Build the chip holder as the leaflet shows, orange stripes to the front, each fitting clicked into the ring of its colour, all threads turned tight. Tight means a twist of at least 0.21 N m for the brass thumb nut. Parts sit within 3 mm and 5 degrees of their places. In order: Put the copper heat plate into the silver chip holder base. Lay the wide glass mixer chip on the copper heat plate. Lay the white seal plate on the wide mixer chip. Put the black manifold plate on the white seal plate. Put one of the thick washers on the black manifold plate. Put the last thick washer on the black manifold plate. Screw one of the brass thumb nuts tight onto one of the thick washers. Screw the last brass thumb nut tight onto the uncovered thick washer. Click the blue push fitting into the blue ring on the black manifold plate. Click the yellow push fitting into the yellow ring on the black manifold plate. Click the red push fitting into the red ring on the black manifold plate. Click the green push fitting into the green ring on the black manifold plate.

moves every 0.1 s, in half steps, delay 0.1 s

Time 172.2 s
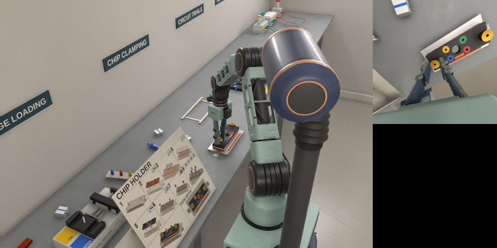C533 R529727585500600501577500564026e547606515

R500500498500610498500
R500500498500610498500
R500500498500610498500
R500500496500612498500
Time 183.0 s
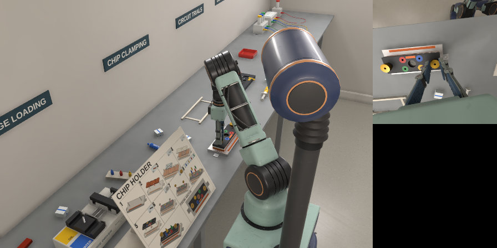C533 R529727585501600501469501405026e523609511

hold
hold
R500500498500546500500
R500500498500582500500
R498500498500564500500
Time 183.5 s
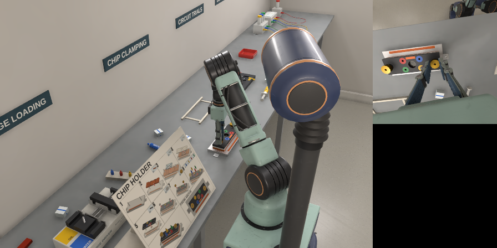C533 R529727585501600501466501406026e522609511

R500500498500528500500
hold
hold
R500500498500502500515
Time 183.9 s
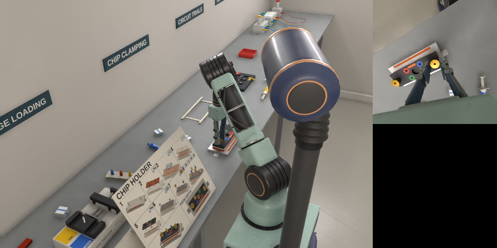C533 R529727585501600500434501424027e520610510

hold
hold
hold
hold
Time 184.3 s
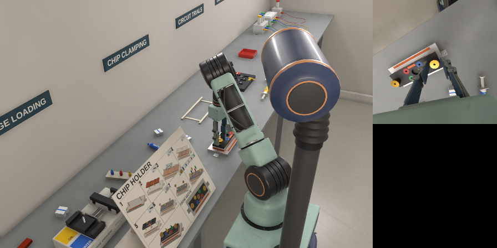C533 R529727584500600500434501425042e520610510

hold
R494468497500496500500e509484487
R479440492500490500486
R448444480500474500500
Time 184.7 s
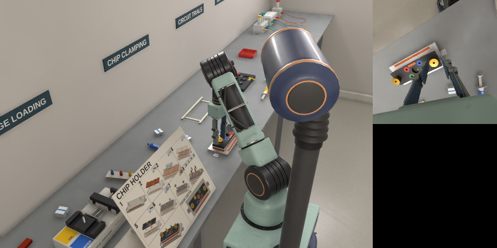C533 R528723584500600501435501424042e520609509

R415470469498458500500
R396490461498448500500
R396496461500446500500
R394500461500446500500
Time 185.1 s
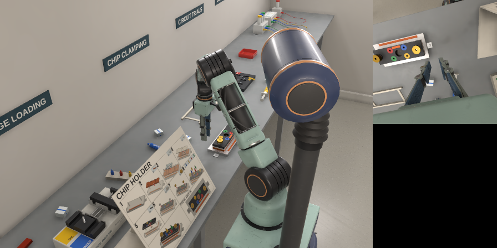C533 R512717578500600500458500409028e518604501

R394500461500446500500
R396500461498446500500
R396500461498446500500
R396502461498448502500
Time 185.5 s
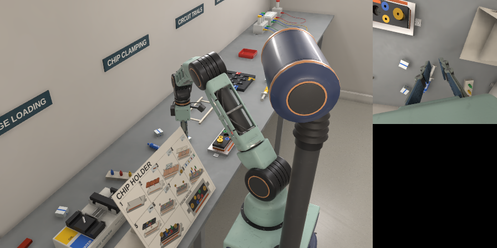C533 R487716568501600500503500400028e512604496

R394500461500446502500
R396500461500446502500
R396502461500448500500
R394502461498448500500
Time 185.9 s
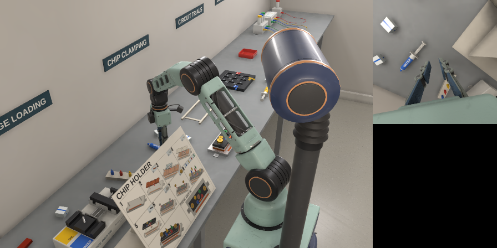C533 R464717560501600500542500409028e506606493

R394500463498446502500
R394500461500446502500
R396500461500446502500
R394502459500448502500
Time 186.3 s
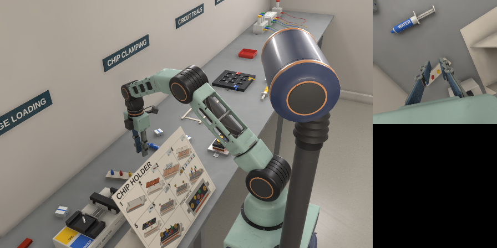C533 R441717551501600500575500433028e498613492

R396504463500448502500
R400514463500450500500
R411526468498454500500
R438544477498468502500
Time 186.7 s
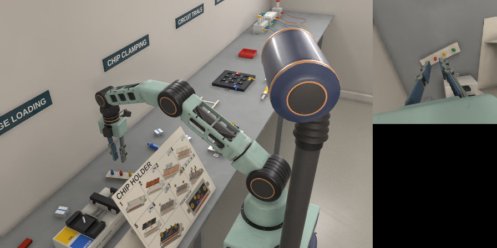C533 R419718542501600500594499467028e488624492

R473552492500486502500
R494536497
R498512500
R500500500500500502500
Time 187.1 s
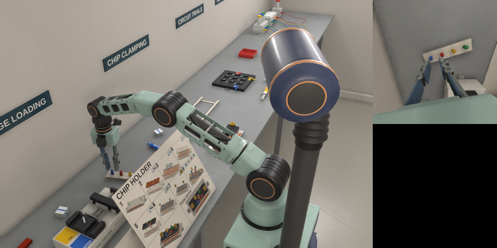C533 R413727540501600500597499477028e483634493

hold
hold
R491512513
R486524521
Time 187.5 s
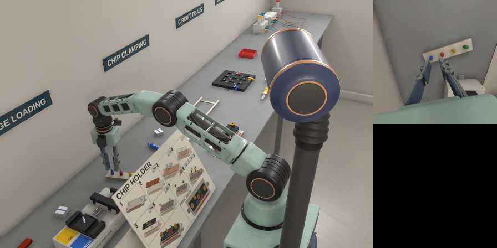C533 R413727541500600500597500477028e483633493

R489534517
R495530507
R498526502
R500526500
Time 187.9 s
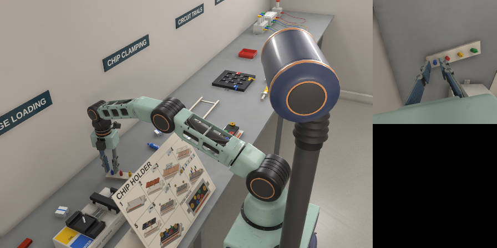C533 R411733543500600500597500477028e481641496

R502516500
R500504500
hold
R500500500500500500472
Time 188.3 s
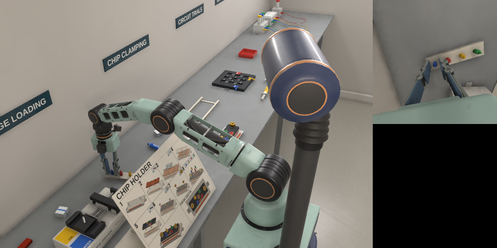C533 R411736544500600500597500477028e480642496

hold
hold
hold
hold
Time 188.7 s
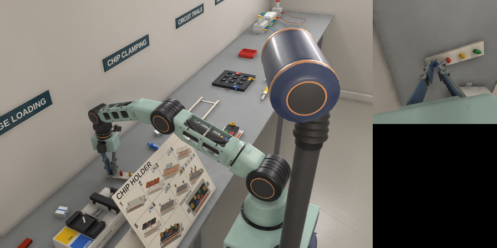C533 R411736543500600500597500477012e481642496

hold
hold
hold
hold
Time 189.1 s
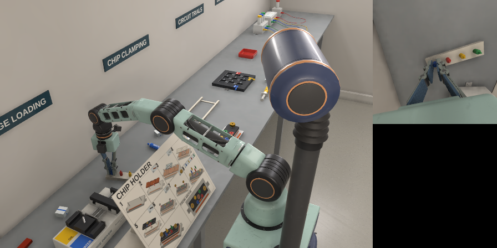C533 R411736544500600500597500477011e481642496

hold
R500466500
R504430502
R519406506500494500500
R537408515500488500500
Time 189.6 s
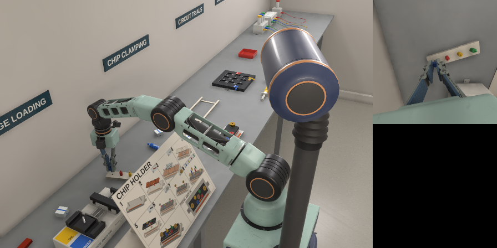C533 R411729544500600500597500477011e482638495

R560420525500482500500
R581442531498476498500
R595462536498472498500
R600474537500472498500
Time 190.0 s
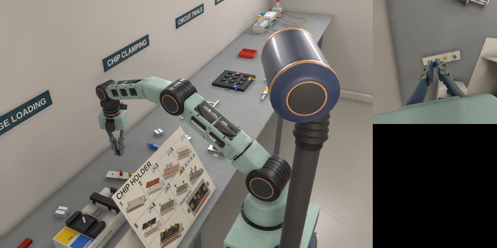C533 R423712549499600500600501490011e491622496

R604478539500470500500
R602480539500470500500
R602482539500470498500
R604482539498470498500
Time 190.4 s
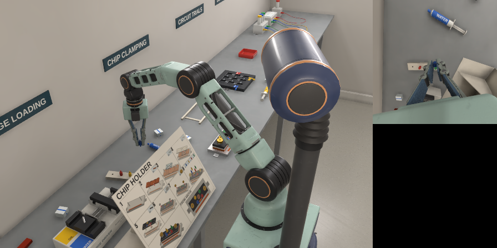C533 R443707556499600500600501509011e505610497

R602486541498470498500
R604490541500468498500e560476517
R602496539500468498500
R604498539500470500500
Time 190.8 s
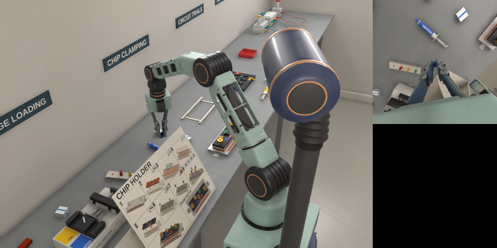C533 R468704566500600500594500535011e518603500

R604504541500470500500
R602510539500470500500
R602514539500470498500
R602518539500470498500
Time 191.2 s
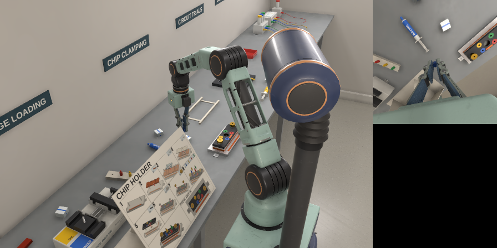C533 R490705575499600500583500555011e529600503

R604520539500468500500
R602520541500468500500
R600520539500470500500
R602522539500470500500
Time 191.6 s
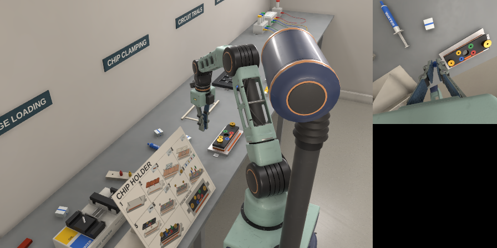C533 R513709583500600500568500573011e539601508

R598528538500472500500
R589536534500474500500
R560548523502482498500
R529552512502490498500
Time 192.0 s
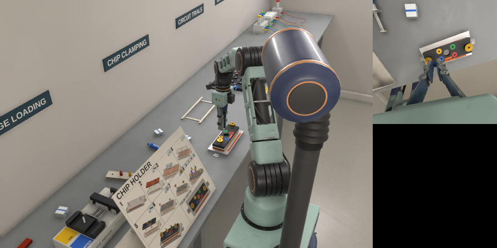C533 R534715591499600499551501586011e548606515

R508534503
hold
hold
hold
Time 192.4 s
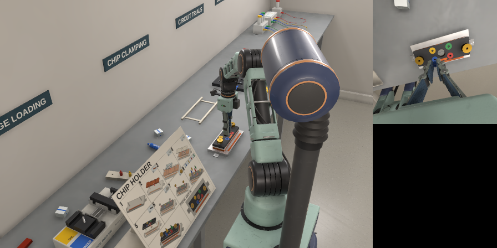C533 R538722593500600500547500588011e550609518

hold
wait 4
R500510500
R500520500500500502500
R500520500
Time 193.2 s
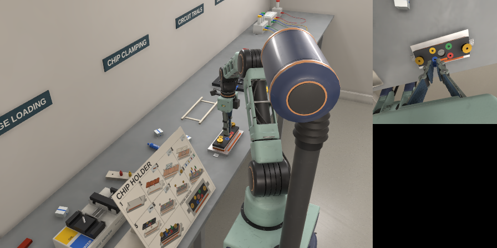C533 R538723593500600500547500588011e550609518

R500514500
R498512500
R500512500
R500516500
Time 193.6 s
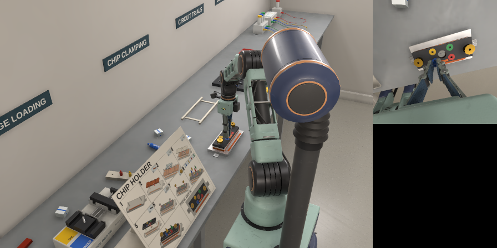C533 R538726593500600500547500588011e550610519

R500518500
R500512500
hold
hold
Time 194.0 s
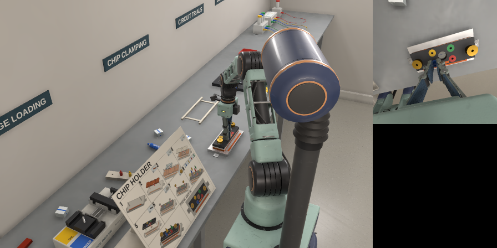C533 R538729593500600500547500588011e550611521

R500510500
R500516500
R500524500
R500528500
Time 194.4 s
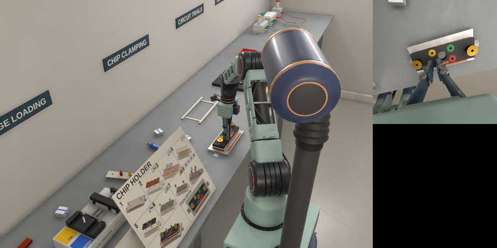C533 R538729593500600501547500588011e550612521

R500532498
R500534498
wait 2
R500538498
R500540498
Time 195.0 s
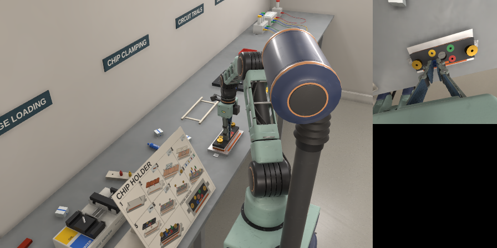C533 R538729593500600501547499588011e550612521

hold
hold
R500528498
R500518498
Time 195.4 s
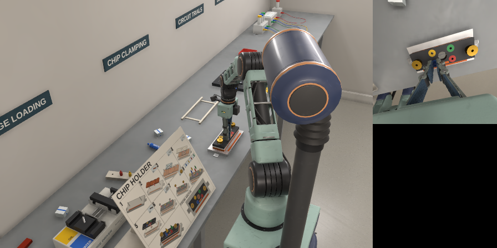C533 R538730593500600501547499588011e549612521

R500510498
R500504498
R500500500
R500498500
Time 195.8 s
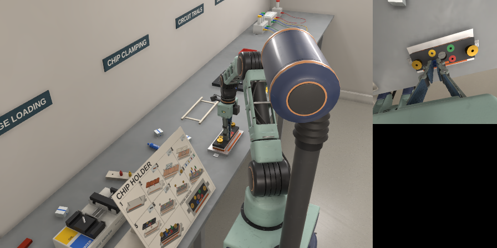C533 R538730593500600500547500588011e550612520

R500496500
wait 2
R500498498500500500513
R500500498
hold
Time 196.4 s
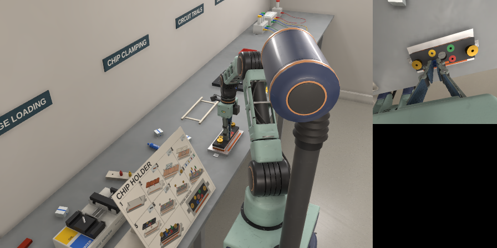C533 R538729593500600500547500588013e550611520

hold
hold
R500502500
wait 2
R498470500
